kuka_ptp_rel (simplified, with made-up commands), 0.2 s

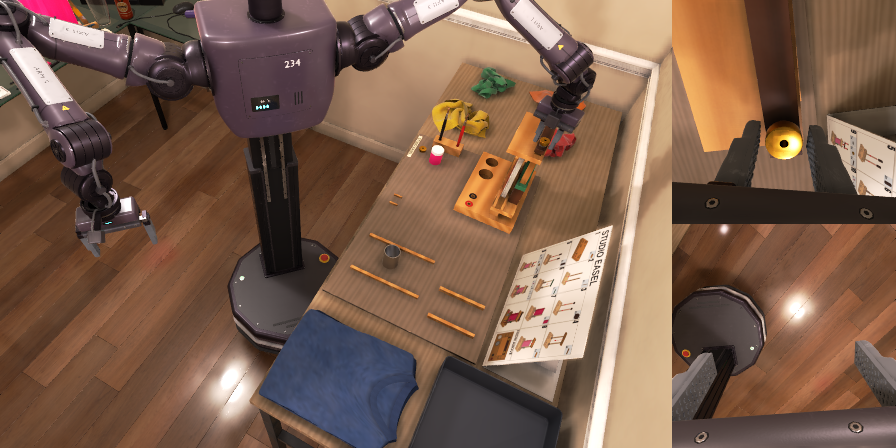R joints 12 118 -19 129 -68 17 125, 321 -400 1159, 0 0 -100, 0 -100 0, 110. L joints -4 120 -51 73 -39 43 22, 248 737 1124, 2 1 -100, 86 52 2, 36. Torso joints 900. Base. Camera 999 -154 2000, -57 21 -80, 30 95 3

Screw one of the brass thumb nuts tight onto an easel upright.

R: PTP_REL {A1 -0.11, A2 -0.03, A3 0.10, A4 -0.05, A5 -0.03, A6 0.00, A7 0.00}
L: PTP_REL {A1 3.70, A2 -2.86, A3 2.18, A4 -2.39, A5 -8.23, A6 -2.23, A7 17.07}
